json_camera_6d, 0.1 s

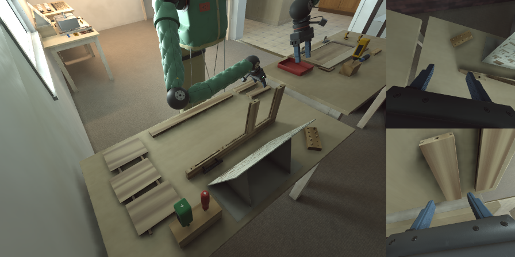R 448 -305 1289, 50 38 78, -55 -56 63, 71. L 526 -341 921, 28 88 39, -81 43 -39, 71. Base. Camera 782, -7 -72 -69
{"right": {"position": [0.448, -0.305, 1.289], "rotation": [-0.671, 0.738, 0.073, -0.545, -0.557, 0.626], "gripper": 0.071}, "left": {"position": [0.526, -0.341, 0.921], "rotation": [0.514, 0.208, -0.832, -0.811, 0.434, -0.392], "gripper": 0.071}, "base": [0.000, 0.000, 0.000]}

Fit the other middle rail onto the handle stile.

{"right": {"position": [0.453, -0.308, 1.294], "rotation": [-0.667, 0.741, 0.077, -0.545, -0.556, 0.627], "gripper": 0.071}, "left": {"position": [0.526, -0.340, 0.921], "rotation": [0.513, 0.208, -0.832, -0.811, 0.435, -0.391], "gripper": 0.071}, "base": [0.000, 0.000, 0.000]}
